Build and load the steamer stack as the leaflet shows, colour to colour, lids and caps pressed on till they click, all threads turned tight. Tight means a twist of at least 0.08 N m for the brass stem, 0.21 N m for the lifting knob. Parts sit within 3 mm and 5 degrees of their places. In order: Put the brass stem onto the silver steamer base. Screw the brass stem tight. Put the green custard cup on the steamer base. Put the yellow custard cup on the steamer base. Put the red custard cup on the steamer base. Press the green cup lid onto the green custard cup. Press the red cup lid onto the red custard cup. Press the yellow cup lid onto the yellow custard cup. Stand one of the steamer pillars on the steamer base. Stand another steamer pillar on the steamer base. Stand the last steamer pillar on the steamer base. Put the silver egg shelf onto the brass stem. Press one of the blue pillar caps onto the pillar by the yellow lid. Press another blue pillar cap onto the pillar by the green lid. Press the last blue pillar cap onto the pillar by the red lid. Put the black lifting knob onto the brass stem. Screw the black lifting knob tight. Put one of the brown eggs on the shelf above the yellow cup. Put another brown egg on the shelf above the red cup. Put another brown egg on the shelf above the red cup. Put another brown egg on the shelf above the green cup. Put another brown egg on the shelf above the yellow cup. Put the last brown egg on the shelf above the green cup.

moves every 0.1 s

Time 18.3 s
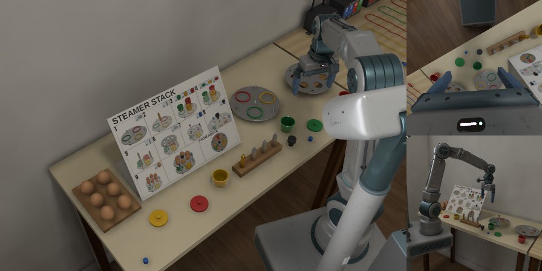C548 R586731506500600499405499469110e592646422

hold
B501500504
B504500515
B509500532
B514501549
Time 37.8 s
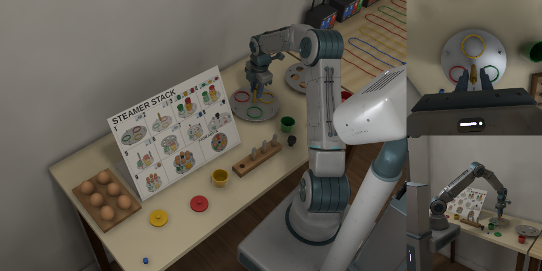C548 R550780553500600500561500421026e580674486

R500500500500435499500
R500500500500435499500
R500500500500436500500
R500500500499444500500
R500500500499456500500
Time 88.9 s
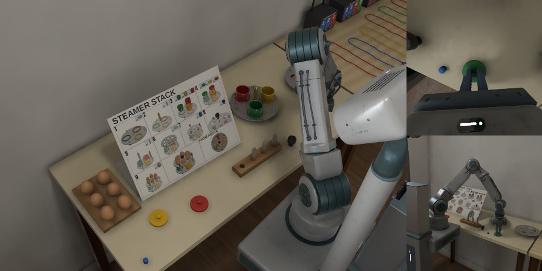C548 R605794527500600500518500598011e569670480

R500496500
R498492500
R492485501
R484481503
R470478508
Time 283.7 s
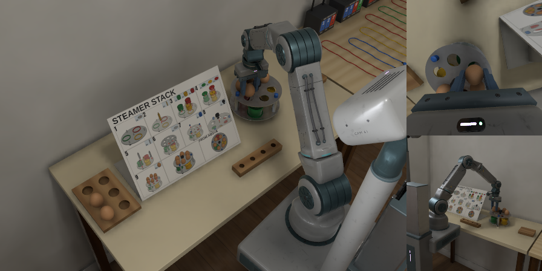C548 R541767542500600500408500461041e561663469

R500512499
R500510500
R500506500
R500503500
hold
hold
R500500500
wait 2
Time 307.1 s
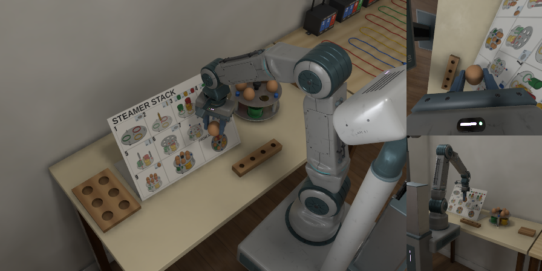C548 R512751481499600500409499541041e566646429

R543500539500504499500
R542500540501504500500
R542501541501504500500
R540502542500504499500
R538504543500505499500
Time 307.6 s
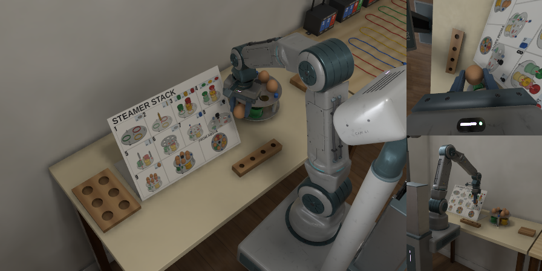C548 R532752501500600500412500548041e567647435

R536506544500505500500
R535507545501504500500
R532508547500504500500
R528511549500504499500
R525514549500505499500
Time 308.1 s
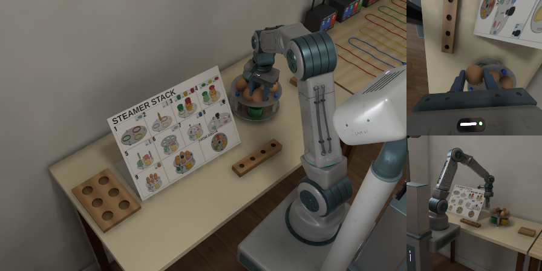C548 R548756525500600499416500554041e563652450

R520519545501504500500
R517521538501504500500
R511521525501503500500
R505518513
R501511504501501500500
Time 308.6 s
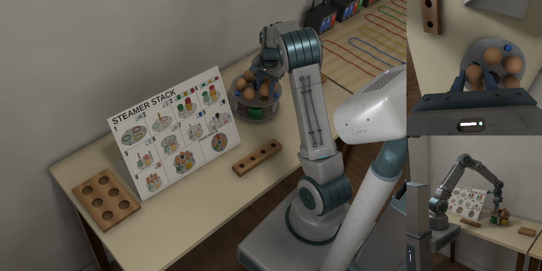C548 R556766541500600500419500559041e560661466

hold
hold
hold
hold
R500503500
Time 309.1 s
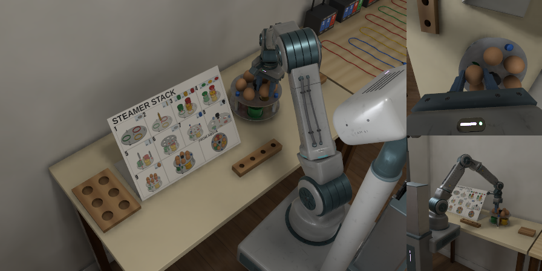C548 R556767541500600500420500560041e560661466

R500507499
R500509499
R500508499
R501508500
R501508500
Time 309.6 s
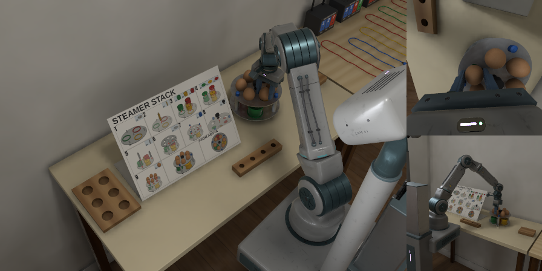C548 R556771541500600500420500560041e559663467

R500505500
hold
R500501501
hold
hold
R500500500
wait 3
R500500500500500500507
hold
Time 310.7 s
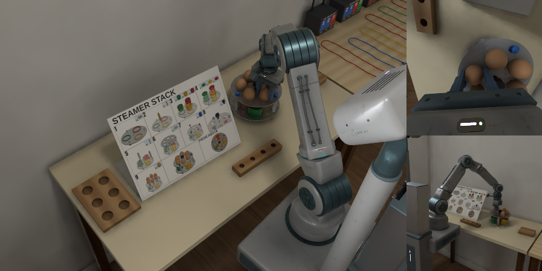C548 R556772541500600500420500560048e559663468

hold
hold
R500498500
R500494501
R500489501
R500484500
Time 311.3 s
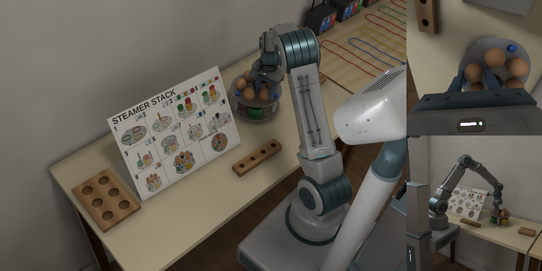C548 R556769541500600500420500560048e559662467

R500478500
R499471500
R498465501
R494459502
R490455504500500500540
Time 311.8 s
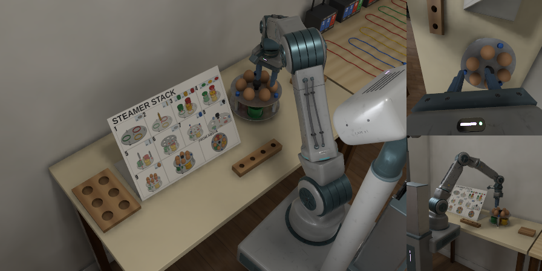C548 R554752541500600501420500560048e561658462

R485455506500500500540
R482458507500500500528
R480465508
R480473507
R484482506
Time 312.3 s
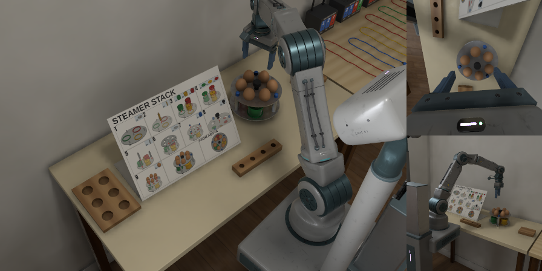C548 R545734545500600501420500560090e560657459

R489489505
R495495503
hold
hold
hold
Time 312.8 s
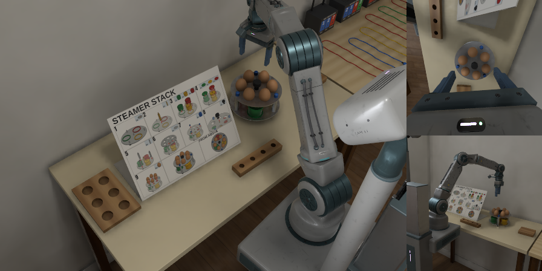C548 R543732546500600501420500560090e559658460

hold
hold
hold
hold
hold
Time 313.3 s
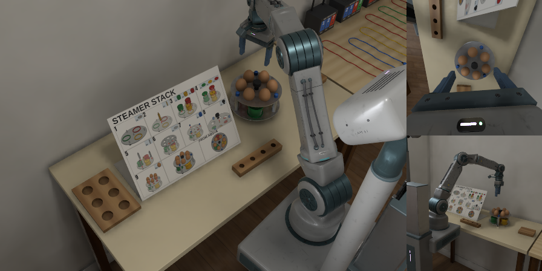C548 R543732546500600501420500560090e559658460

done
